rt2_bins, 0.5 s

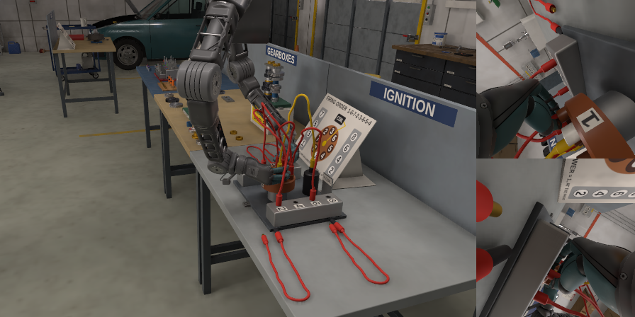R -151 127 886, 69 72 -12, -72 69 2, 12, tips 9 32 124, 25 59 125, 2 60 126, -13 55 123. L -138 323 925, -90 -41 -13, 41 -91 5, 7, tips 11 -32 124, 21 -55 126, 7 -54 126, -13 -47 122. Base. Camera 101 1534 1500, -6 -92 -39, -100 6 2

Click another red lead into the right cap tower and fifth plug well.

0 121 128 127 128 128 128 255 128 128 128 128 128 128 128 128 128 128 128 128 128 128 128 128 128 128 255 128 128 128 128 128 128 128 128 128 128 128 128 128 128 128
